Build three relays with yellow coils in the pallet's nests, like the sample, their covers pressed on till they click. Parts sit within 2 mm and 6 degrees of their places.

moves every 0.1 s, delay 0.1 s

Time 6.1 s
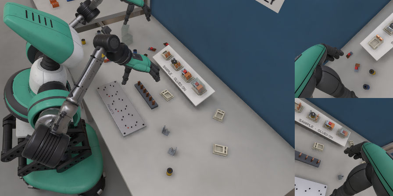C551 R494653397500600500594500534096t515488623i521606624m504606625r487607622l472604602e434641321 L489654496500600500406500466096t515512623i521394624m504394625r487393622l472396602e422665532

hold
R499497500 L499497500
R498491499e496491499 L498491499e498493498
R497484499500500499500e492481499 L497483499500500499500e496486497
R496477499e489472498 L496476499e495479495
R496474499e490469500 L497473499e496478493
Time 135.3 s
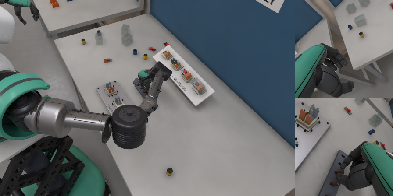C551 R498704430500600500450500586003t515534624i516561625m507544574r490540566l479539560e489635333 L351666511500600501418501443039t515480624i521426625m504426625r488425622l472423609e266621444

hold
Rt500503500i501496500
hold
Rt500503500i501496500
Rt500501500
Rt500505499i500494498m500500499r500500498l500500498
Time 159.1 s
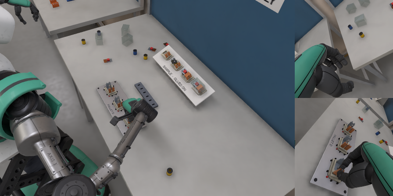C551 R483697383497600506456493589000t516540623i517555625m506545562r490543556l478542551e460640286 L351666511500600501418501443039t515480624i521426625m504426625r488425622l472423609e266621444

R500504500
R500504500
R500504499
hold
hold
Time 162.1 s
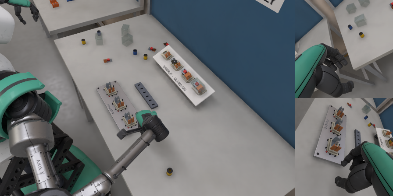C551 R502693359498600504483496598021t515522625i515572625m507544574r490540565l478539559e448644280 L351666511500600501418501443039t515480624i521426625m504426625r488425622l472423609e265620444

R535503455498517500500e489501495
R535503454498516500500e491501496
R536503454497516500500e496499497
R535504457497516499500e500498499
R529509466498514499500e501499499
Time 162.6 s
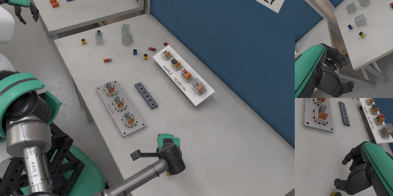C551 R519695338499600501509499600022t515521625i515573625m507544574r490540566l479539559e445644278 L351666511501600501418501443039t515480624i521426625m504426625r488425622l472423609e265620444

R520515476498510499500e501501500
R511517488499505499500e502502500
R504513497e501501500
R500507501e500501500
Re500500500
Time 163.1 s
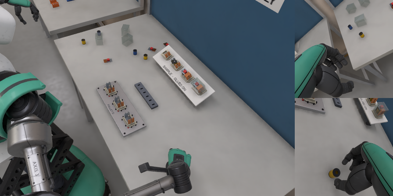C551 R524701332499600500518500598022t515521625i515573625m507544574r490540566l479539559e445644279 L351666511500600501418501443039t515480624i521426625m504426625r488425622l472423609e266621444

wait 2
R500500500
R500503500
R499508500
R498512500
R499513500
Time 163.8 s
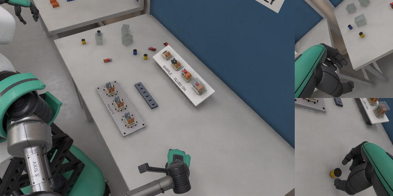C551 R524704332500600500518500598022t515521625i515573625m507544574r490540566l479539559e445645279 L351666511500600501418501443039t515480624i521426625m504426625r488425622l472423609e266621444

R499510500
R500505501
hold
R500500500
Rt500507500i500495500
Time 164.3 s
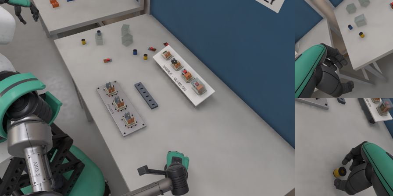C551 R524707332500600500518500598022t515521625i515573625m507544574r490540566l479539559e446645279 L351666511500600501418501443039t515480624i521426625m504426625r488425622l472423609e266621444

Rt500512500i500490500
Rt500506500i500489500
Rt500505500i500495500
hold
Rt501505498i501497499m500500499
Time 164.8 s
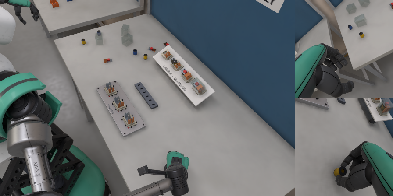C551 R524707332500600500518500598009t515529625i515564626m507544574r490540566l479539559e446645279 L351666511500600501418501443039t515480624i521426625m504426625r488425622l472423609e266621444

Rt501507498i501494498m500500497r500500497l500500498
Rt500507498i501493498
R500497500m500500497r500500497l501500497
R499492500m500500497r500500497
R499487500t501506499m500500497l501501498
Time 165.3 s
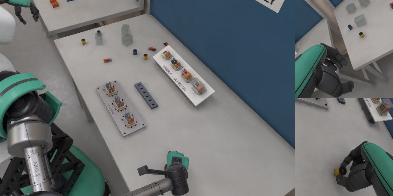C551 R523706332500600500518500598008t514531624i515563625m507544570r490540562l479539556e445645278 L351666511500600501418501443039t515480624i521426625m504426625r488425622l472423609e266621444

R500483500m500500497r500500497l500500498
R501485500
Rm500500497r500501498l500501498
hold
hold
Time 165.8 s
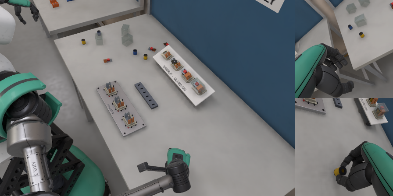C551 R524700332500600500518500598008t515531624i515563625m507544566r490541559l479540553e445644278 L351666511500600501418501443039t515480624i521426625m504426625r488425622l472423609e266621444

R499498516500502500500
R498496532500504500500
R497494548500506500500e512497504
R496493555500507500500e515497507
R493493560500507500500
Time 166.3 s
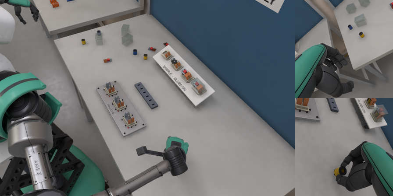C551 R522698352499600500527501596008t515531624i515563625m507544566r490541559l479540553e449642280 L351666511500600501418501443039t515480624i521426625m504426625r488425622l472423609e265620444

R489495559500508500500
R486493558500508499500t502507498r499501499
R483491555501508499500
R479491554501508500500
R477490553501509500500
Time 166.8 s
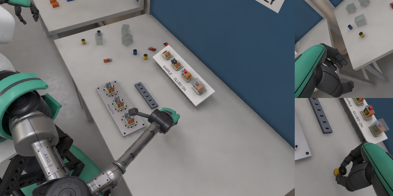C551 R515695377500600500538501592007t516531624i515563625m507544566r490542558l479541553e459638286 L351666511500600501418501443039t515480624i521426625m504426625r488425622l472423609e266621444

R473492552500509500500e524497518
R469493549500508500500e523498520
R464492545500508500500e521498522
R461491542501508500500
R457492542501508500500
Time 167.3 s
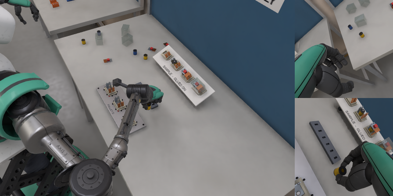C551 R499691402500600500551500586007t516531624i515563625m507544566r490542558l479541553e471636297 L351666511500600501418501443039t515480624i521426625m504426625r488425622l472423609e266621444

R455494541500508500500
R454493539500508500500
R454492536500508500500e527490547
R453492534501507500500e523489553
R452492532500507500500
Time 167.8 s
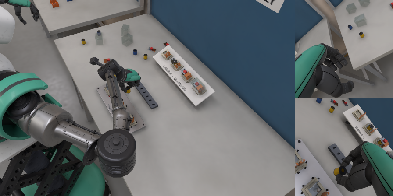C551 R474687422500600500563500578007t516531624i515563625m507544566r490542558l479541553e485632318 L351666511500600501418501443039t515480624i521426625m504426625r488425622l472423609e266621444

R449494529500507501500
R452497525500506501500
R466506517
R483514509500502500500e502501525
R495517502
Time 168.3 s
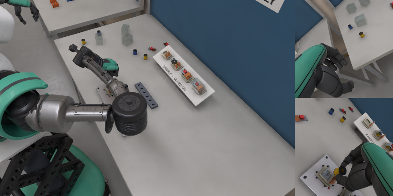C551 R457690432500600500568500573007t516531624i515563625m507544566r490542558l479541553e489631343 L351666512500600501418501443039t515480624i521426625m504426625r488425622l472423609e266620444

R499513500
hold
R500502500
hold
hold
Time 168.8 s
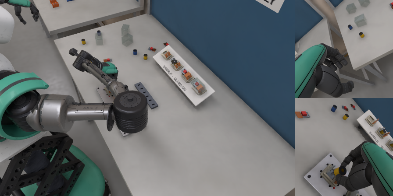C551 R457692432500600500569500573007t516531624i515563625m507544566r490542558l479541553e490632344 L351666511500600501418501443039t515480624i521426625m504426625r488425622l472423609e265620444

hold
R501501500
R502503501500500499500
R502503501
R501502500
R500503500
R500504499
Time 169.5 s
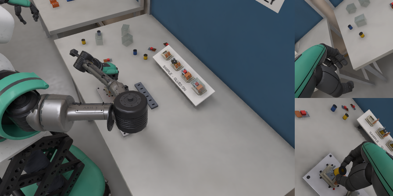C551 R458694432501600500569500573007t516531624i515563625m507544566r490542558l479541553e490633344 L351666511500600501418501443039t515480624i521426625m504426625r488425622l472423609e265620444

R500505500
R500506500
R499508501
R499510500
R499510500501500500500
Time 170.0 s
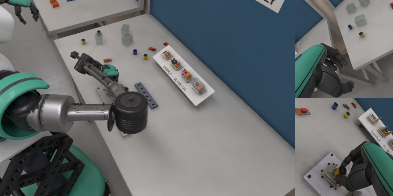C551 R457697432501600500568500573007t516531624i515563625m507544566r490542558l479541553e490635345 L351666511500600501418501443039t515480624i521426625m504426625r488425622l472423609e265620444

R500510500
R501510500t500506499
R501509500
R501505500
hold
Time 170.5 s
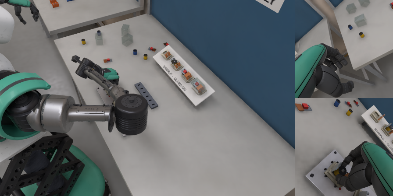C551 R458702432501600501568499573008t515531624i515563625m507544566r490542558l479541553e490637345 L351666511500600501418501443039t515480624i521426625m504426625r488425622l472423609e265620444

R500501500
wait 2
Rt500503499i500497499
Rt501500500i500500501
Rt500499500i500501500
Rt500498500i500502500
Rt500498500i500502499
Rt500497500i500503500
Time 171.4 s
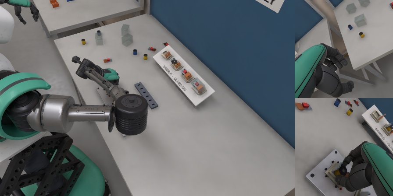C551 R458702432501600501569499573011t515529625i515565625m507544566r490542558l479541553e490637345 L351666511500600501418501443039t515480624i521426625m504426625r488425622l472423609e265620444

Rt500494500i500505500m500500502r500500502l500500502
Rm500498504r500500503l500499504
Rm500500506r500500504
Rm499500506r500500503l501499504
hold
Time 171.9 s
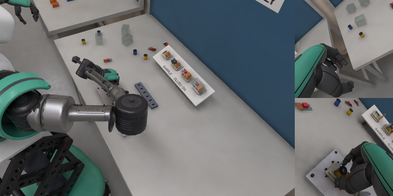C551 R458702432501600501569499573019t515523625i515570625m507543571r490542562l478540557e490637345 L351666511500600501418501443039t515480624i521426625m504426625r488425622l472423609e265620444

R500500500r500500502l500500502
R500493500m500501501l500500501
R500480500e500489499
R499471508500496500500r500499501
R496472522499488500500m500500501
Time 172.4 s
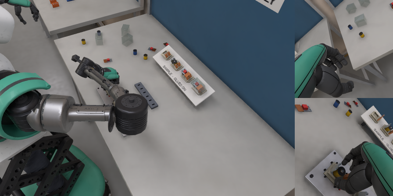C551 R458696433501600501567499574020t515523625i515571625m506544574r490541565l478539559e490634345 L351666511500600501418501443039t515480624i521426625m504426625r488425622l472423609e266620444

R493483537499480500500t500502500r500499502
R492495548500475500500t500507499i500496500m500500499r500499500l501500499
R491503553500472501500t500502500i500499500m500500501r500500501l501500500e497499531
R492506555500470501500t500503500i500498500m500501500e494499536
R492508556501470500500t500498500m500500501l500500501
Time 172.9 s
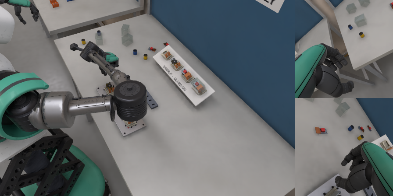C551 R454692453500600499536501593015t515527624i515569625m506543574r490540566l479539559e488631359 L351666511500600501418501443039t515480624i521426625m504426625r488425622l472423609e265620444

R491510556501470500500
R491511556501471501500
R491509557501471501500
R492512550501474501500
R494515538501480500500
